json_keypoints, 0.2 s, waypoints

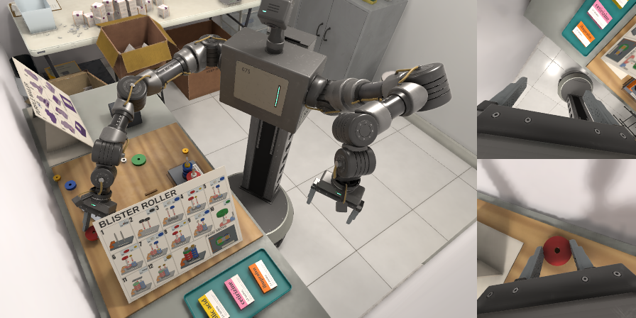R 812 -245 51, 57 8 -82, 14 -99 0, 51. L 480 416 315, 0 0 -100, 0 -100 0, 110. Base. Camera 1083 397 1090, -60 -28 -75, -50 86 8
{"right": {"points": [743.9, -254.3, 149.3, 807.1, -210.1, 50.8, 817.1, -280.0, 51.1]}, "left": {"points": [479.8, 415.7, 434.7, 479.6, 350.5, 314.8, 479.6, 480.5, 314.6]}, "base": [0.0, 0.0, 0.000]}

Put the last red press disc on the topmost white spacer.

{"right": {"points": [700.3, -246.0, 175.9, 756.7, -195.7, 77.8, 775.2, -253.8, 77.6]}, "left": {"points": [478.8, 414.8, 435.5, 478.8, 349.7, 315.5, 478.7, 479.7, 315.5]}}
